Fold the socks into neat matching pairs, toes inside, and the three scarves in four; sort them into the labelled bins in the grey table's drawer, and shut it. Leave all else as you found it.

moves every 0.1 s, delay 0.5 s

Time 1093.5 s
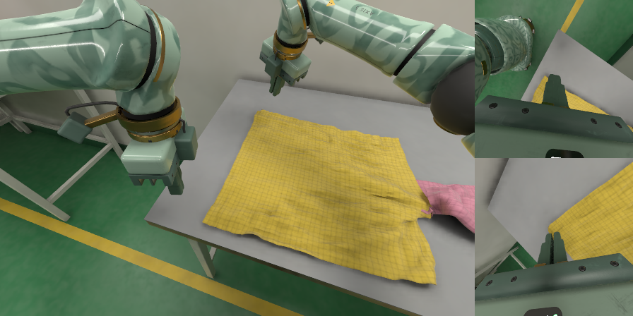C547 R525568369499594533563526427010e574528296 L468569295499600494500506600009e397523287 E500548

R521495477496513503500 L479495526504500500500
R520496477496513503504 L480495526504500500504
R520497478495512503500 L481496525504499500500
R519497480495512502503 L481497525504499500503
R518498481496511502500 L482498524504500500500
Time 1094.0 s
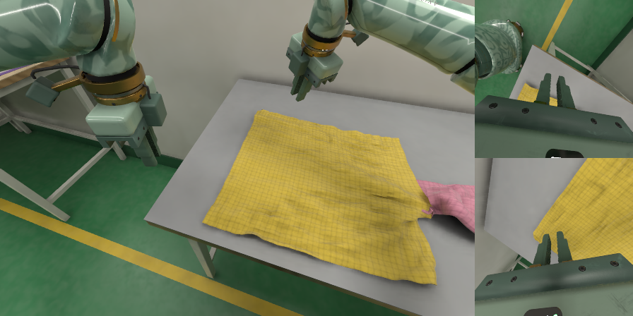C547 R537565357501596526542524413016e589526291 L455565309499600501500499600016e389524282 E500548

R517498482497510502500 L484498523504500500500
R515499483497510502500 L486498521503500500500
R513499485497509502505 L487498520503500500505
R512500487497508502500 L489499518503500500500
R510499489498506501500 L491500515503500500500
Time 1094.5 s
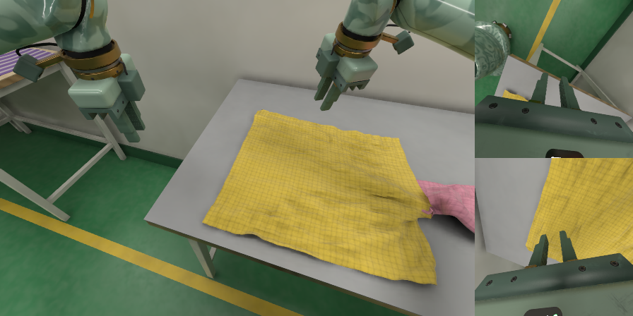C547 R547563345501598520519519404023e600526285 L444563323499600508499492600023e386527280 E500548

R506499493 L495499508
R501499498499501500500 L498499502
hold
L500500499
B500500499
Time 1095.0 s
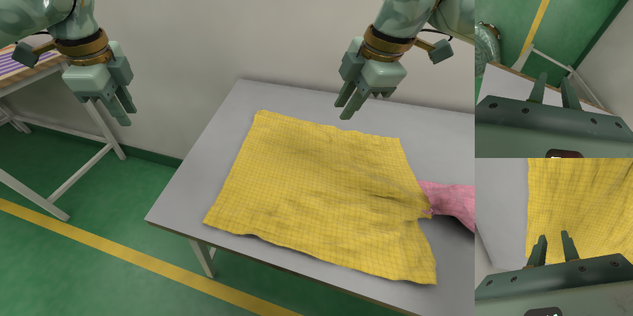C547 R555563337500599515502515401028e607527280 L437562335500599513499487599028e387530281 E500548

B502499493
B505497482
B509495470
B512494459
B513493452
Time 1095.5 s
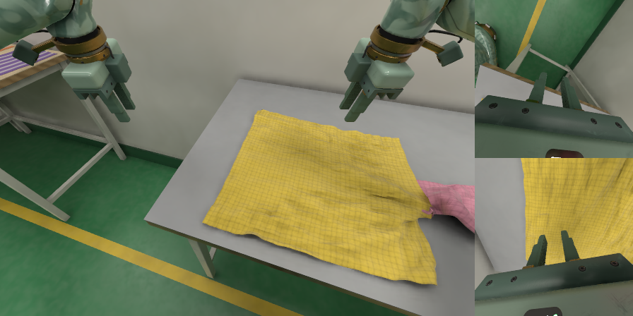C547 R556563336500599514500514401028e607527280 L436562336500599514499486599028e387530281 E500548

B514492448
B514491448
B514492451
B512494458
B509495467
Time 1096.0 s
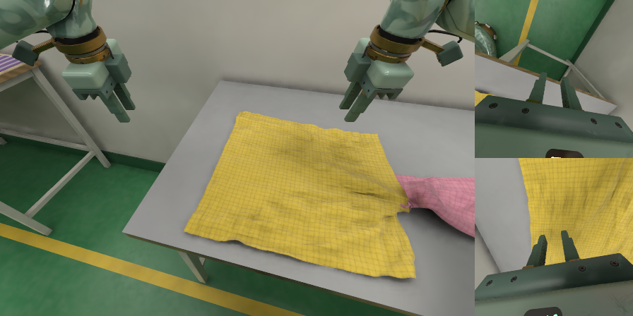C547 R556563336500599514500514401028e609527278 L436563336500599514499486599028e389530284 E500548

R499499498 B506497479
hold
L499500499500500500500
hold
hold
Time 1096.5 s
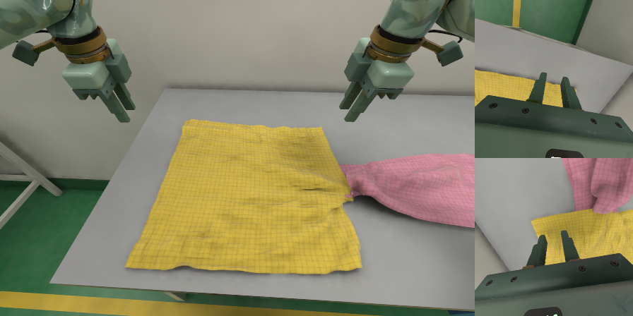C547 R556563336500599514500514401028e608527279 L436563336499599514499486599028e388530282 E500548

hold
hold
hold
R496501506499500500500 L505501508499500500500
R492503513498500500500 L511503517498500500500
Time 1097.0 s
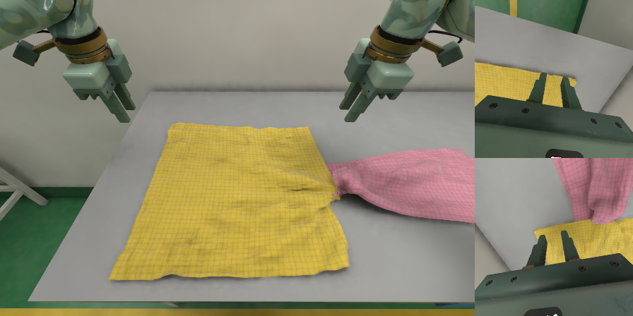C547 R556563336500599514500514401028e607527280 L436563336499599514499486599028e387530281 E500548

R490506518497500500500 L514506522497500500500
R489508519497500500503 L515508524497500500503
R488511519497500500500 L516511525497500500500
R488514519497500500500 L517514524497500500500
R489517518496500500500 L516517522497500500500
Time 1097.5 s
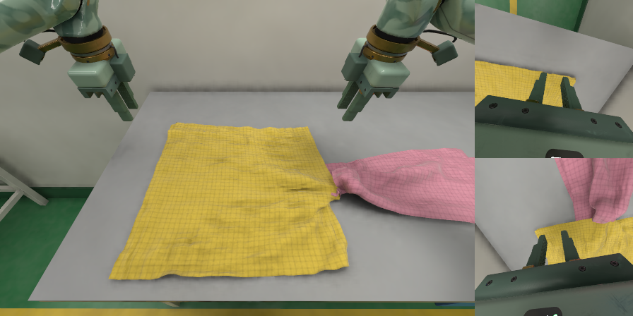C547 R554563339500599512500512401028e604527282 L439563340499599512499488599028e390530284 E500548

R490519516496500500503 L515519520497501499503
R490519513497500501500 L513519517497501499500
R491520511497500501500 L511520514498500500500
R493522509 L510522510499500500500
R494522507 L508523507
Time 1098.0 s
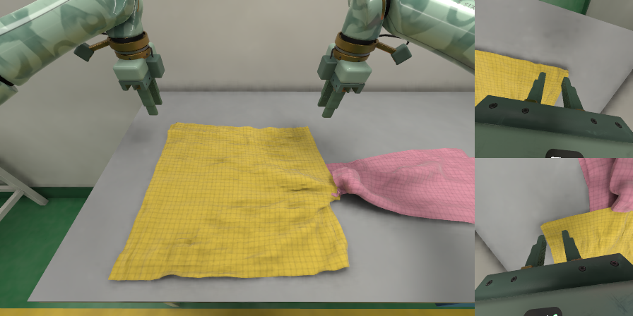C547 R548571350500600505500505400031e592529290 L447571353499600504499496600031e407533293 E500548

R495521505 L506521505
R497518503 L504518503
R498511501 L502511501
hold
hold
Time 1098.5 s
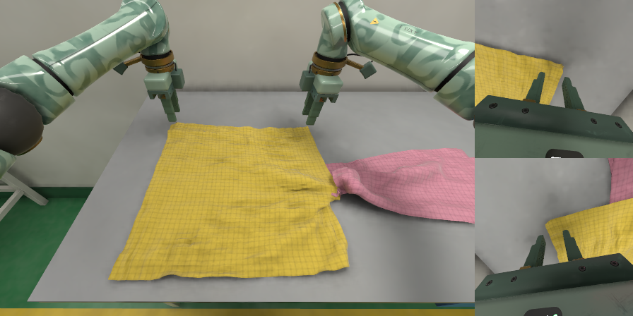C547 R544583356500600500500500400034e583535294 L453583360500600500500500600034e420539297 E500548

hold
R500502500 L500502500
R500504500 L500504500
R500505499500501499500 L500505499
R500505499 L500505499
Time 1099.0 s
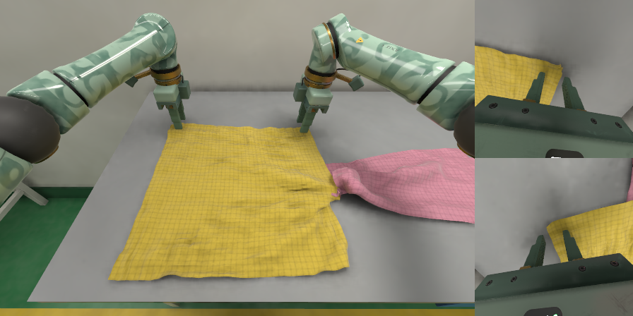C547 R542588357500600500500500400034e581538295 L454588361500600500500500600034e421542297 E500548

L500503499500499500500
hold
hold
hold
R500500499
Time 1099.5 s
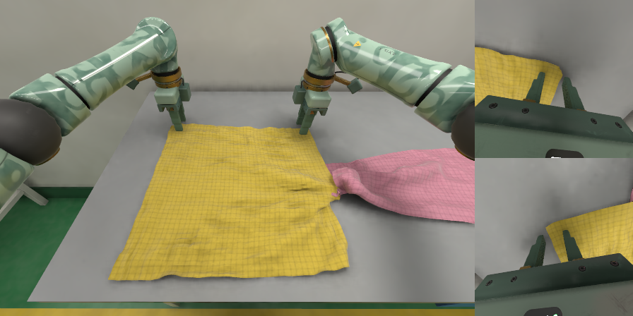C547 R542590357501600500499500400034e581539295 L454590361500600500500500600034e421543297 E500548

R500502499 L500500500
R501502500 L500501500
R501502500 L500501499
R500502499 L500501499
R499503499
L500501500
